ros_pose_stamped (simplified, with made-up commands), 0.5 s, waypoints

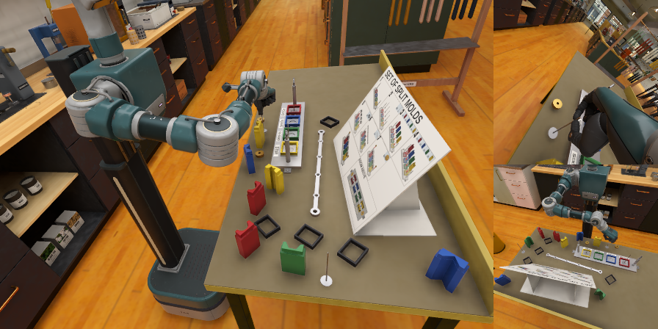R 398 264 941, 1 14 -99, -1 99 14, 0, tips 17 37 106, 19 51 108, 6 44 70, -10 41 63, -22 39 56. Base. Camera 640 -692 1481, -27 73 -62, 96 23 -14
pose: {position: {x: 0.3982, y: 0.2643, z: 0.9409}, orientation: {x: -0.004, y: 0.998, z: 0.070, w: 0.003}}
gripper: {position: 0.0000}
thumb: {thumb_x: 0.0172, thumb_y: 0.0367, thumb_z: 0.1060}
index: {index_x: 0.0191, index_y: 0.0513, index_z: 0.1080}
middle: {middle_x: 0.0061, middle_y: 0.0435, middle_z: 0.0700}
ring: {ring_x: -0.0101, ring_y: 0.0405, ring_z: 0.0626}
little: {little_x: -0.0216, little_y: 0.0394, little_z: 0.0565}
base: {forward: 0.0000, left: 0.0000, turn_left: 0.000}

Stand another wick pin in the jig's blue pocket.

pose: {position: {x: 0.4288, y: 0.2755, z: 0.9731}, orientation: {x: 0.000, y: 0.998, z: 0.070, w: 0.003}}
thumb: {thumb_x: 0.0175, thumb_y: 0.0385, thumb_z: 0.1047}
index: {index_x: 0.0191, index_y: 0.0498, index_z: 0.1071}
middle: {middle_x: 0.0060, middle_y: 0.0435, middle_z: 0.0697}
ring: {ring_x: -0.0101, ring_y: 0.0406, ring_z: 0.0623}
little: {little_x: -0.0212, little_y: 0.0393, little_z: 0.0566}
